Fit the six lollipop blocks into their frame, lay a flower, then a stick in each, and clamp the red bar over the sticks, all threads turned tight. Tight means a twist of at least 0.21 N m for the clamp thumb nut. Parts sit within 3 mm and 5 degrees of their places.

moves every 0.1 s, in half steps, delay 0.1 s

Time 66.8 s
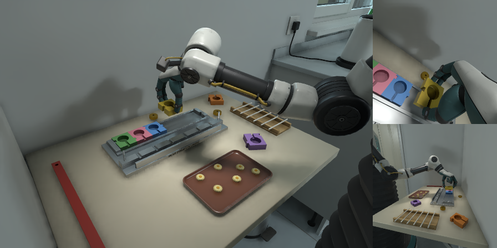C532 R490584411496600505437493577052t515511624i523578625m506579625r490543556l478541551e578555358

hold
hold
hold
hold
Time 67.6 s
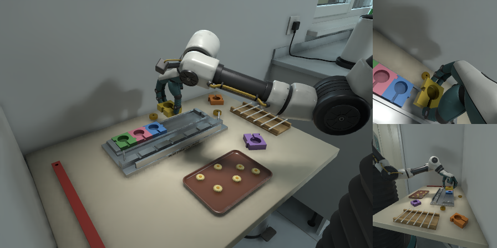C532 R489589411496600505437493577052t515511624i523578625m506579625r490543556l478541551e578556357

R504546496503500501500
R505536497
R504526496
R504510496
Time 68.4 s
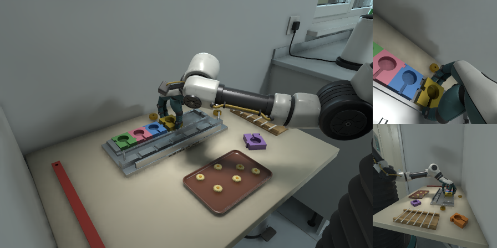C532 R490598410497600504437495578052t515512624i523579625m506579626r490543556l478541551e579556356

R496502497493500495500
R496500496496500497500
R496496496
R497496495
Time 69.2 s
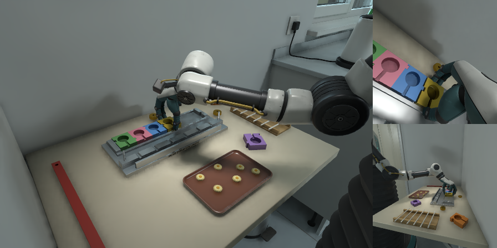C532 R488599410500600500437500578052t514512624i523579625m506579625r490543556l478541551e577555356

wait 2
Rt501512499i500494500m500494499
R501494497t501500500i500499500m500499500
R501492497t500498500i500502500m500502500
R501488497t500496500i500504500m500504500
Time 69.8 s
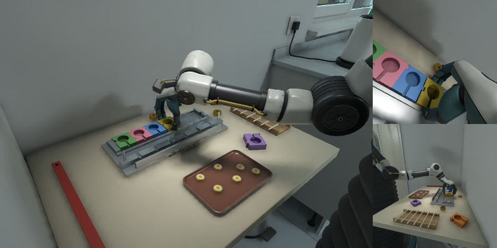C532 R488599409500600500437500578055t515510624i523580625m506580626r490543556l478541551e576555356

R501474497t500491500i500510500m500511500r500499502l500499502
R504460498t500493500i500509500r500497503l500499504
R506444499500496500500t500496500m500506500r500498506l500499503
R513438495499486498500t501500500i500501500m500501500r500499503l501499505
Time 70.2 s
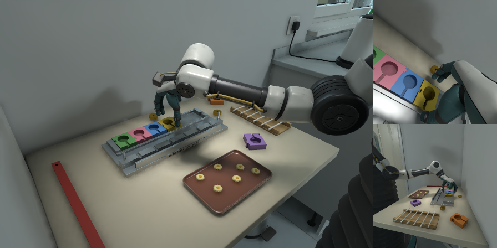C532 R488592409500600500436500577073t514503624i524590625m506591626r490540559l478540554e577555357

R531446491500466500500r500500502
R551462485500446500500r500500502l501499504
R565480483500430500500l500500502
R571488482500420500500r500500502
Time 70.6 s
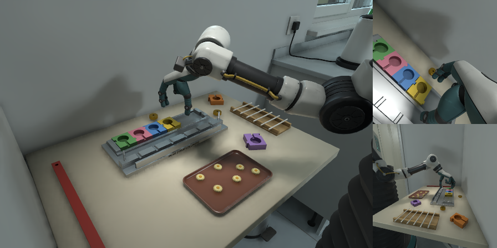C532 R497584407500600501414500552072t515503624i524590626m506590626r490540563l479539559e589558364

R575496480500416500500r500500502l500500501
R575496480499414498500r500500502
R576498477497414499500r500500502
R574496478498416501500
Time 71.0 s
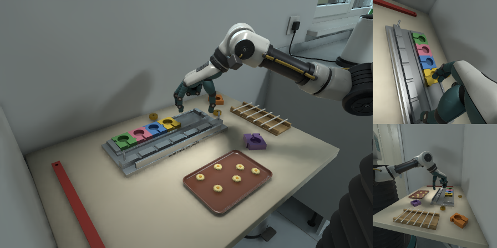C532 R512584404500600501400500494072t515503624i524590626m506590626r490540565l478539560e610553383

R577498479498416501500
R575498480497416499500
R575498480497414499500
R573498481499416498500
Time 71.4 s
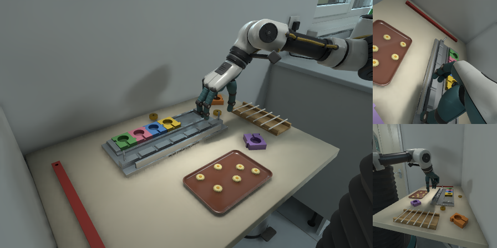C532 R528584399500600501421500438072t515503624i524590626m506590626r490540566l478539560e623538400

R574498483499416498500
R574498483497416499500
R570502483497420499500
R568510484499422498500
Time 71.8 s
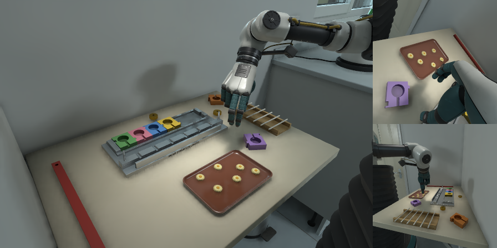C532 R543584396499600501469500405072t515503624i524590626m506590626r490540566l478539560e625531405

R560526485499430498500
R549540486499442498500
R531552491499464498500
R513554495501484497500
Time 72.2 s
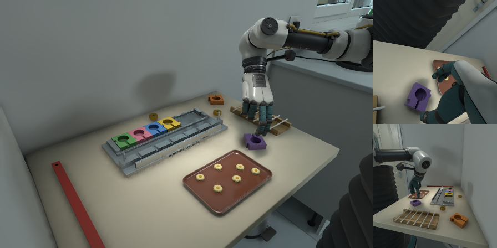C532 R553592393499600500509500400072t515503624i524590626m506590626r490540566l478539560e624538399

R504536498
hold
R500500500500500500500
hold
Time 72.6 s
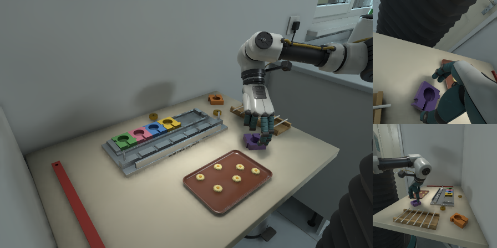C532 R554597393500600500511500401072t515503624i524590626m506590626r490540566l478539560e623542396

R499498498
R498492496
R500472496
R501448493
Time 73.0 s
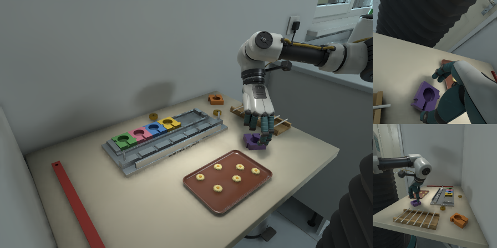C532 R554595393500600500511500401072t515503624i524590626m506590626r490540566l478539560e623541397

R502424481
R503412471
R503418467
R503434471500500500500
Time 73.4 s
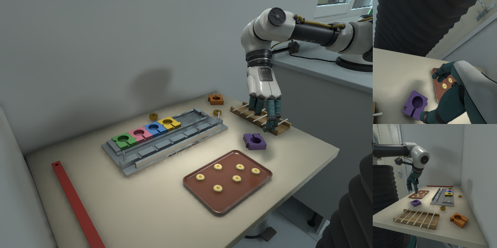C532 R554579389500600501511500401072t515503624i524590626m506590626r490540566l478539560e626528406

R502460481
hold
hold
hold
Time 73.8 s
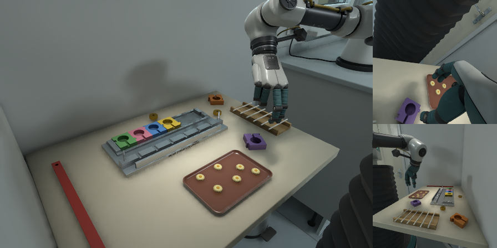C532 R555574386500600500511500401072t515503624i524590626m506590626r490540566l478539560e627523409

hold
hold
R496498497
R495498498
hold
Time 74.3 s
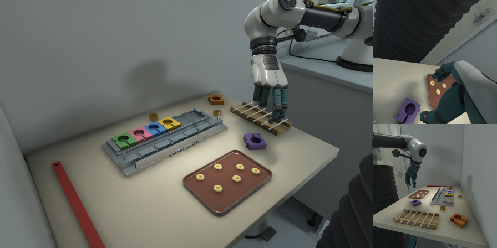C532 R554575386500600500511500401072t515503624i524590626m506590626r490540566l478539560e626525409

hold
hold
R497520517
R493544535
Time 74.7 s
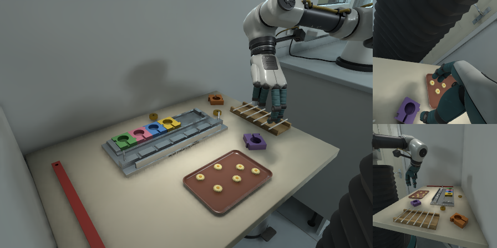C532 R554576388500600500511500401072t515503624i524590626m506590626r490540566l478539560e626526408

R492568533
R494580519
R496580506
R498570501
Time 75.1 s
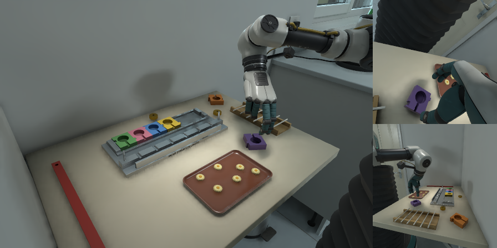C532 R553592393500600500511500401072t515503624i524590626m506590626r490540566l478539560e623539399

R499540498
hold
hold
hold
hold
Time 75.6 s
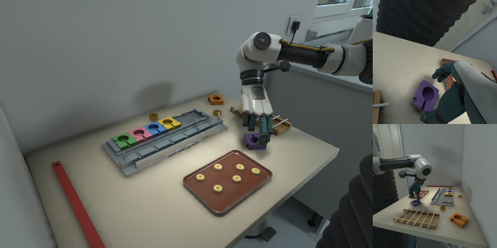C532 R553597393500600500511500401072t515503624i524590626m506590626r490540566l478539560e622543395

R500472496
R501444493
R503420483
R505412470
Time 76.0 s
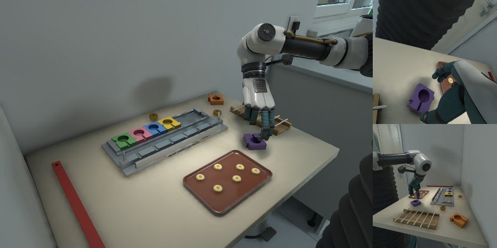C532 R553588392500600501511501401072t515503624i524590626m506590626r490540566l478539560e624536401

R505418466
R504432469
R502462481
hold
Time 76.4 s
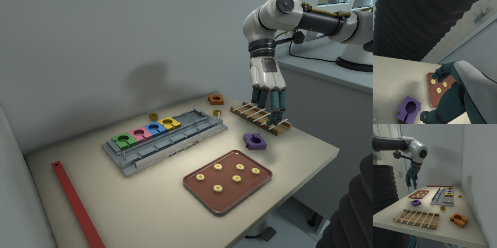C532 R554575386500600501511501401072t515503624i524590626m506590626r490540566l478539560e626525409

R499498498498502501500
hold
hold
R494518519
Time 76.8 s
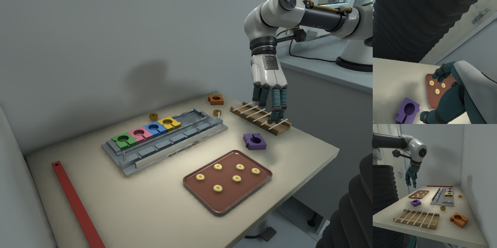C532 R554575386500600500510500401072t515503624i524590626m506590626r490540566l478539560e627524409

R492542538
R491568536
R495582521
R496582506
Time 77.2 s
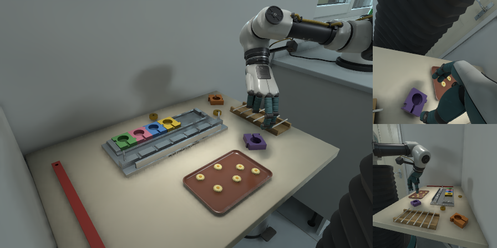C532 R553587393500600499510499401072t515503624i524590626m506590626r490540566l478539560e624535402

R500570500
R499538498502500499500
R499514498
hold
